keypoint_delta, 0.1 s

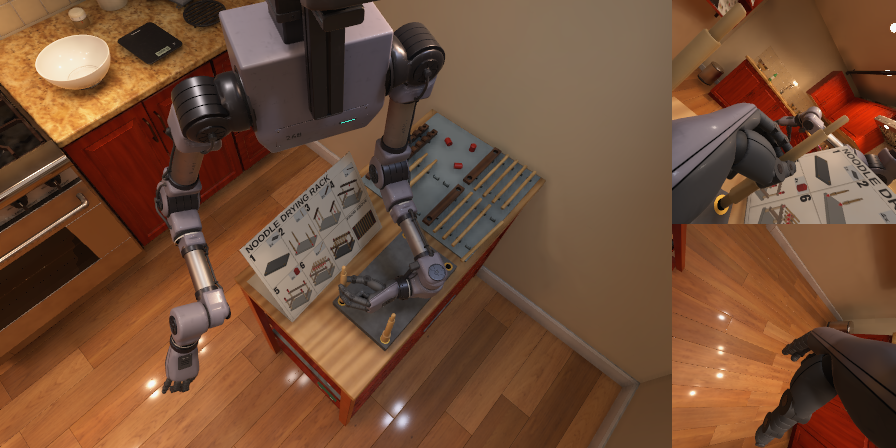R -410 1158 259, -57 79 20, 25 41 -88, 96, tips 15 -12 123, 26 105 124, 5 106 125, -16 106 122, -40 102 103. L 29 1043 433, -91 -1 42, 42 2 91, 10, tips 15 -35 124, 22 -60 125, 5 -60 124, -12 -43 56, -28 -40 51. Base. Camera 1204, 0 86 51, 100 0 0

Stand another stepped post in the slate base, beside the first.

R500500500 L499503500496500491504500509t504474489i499515494m500512494r500500500l500501500 B500500500
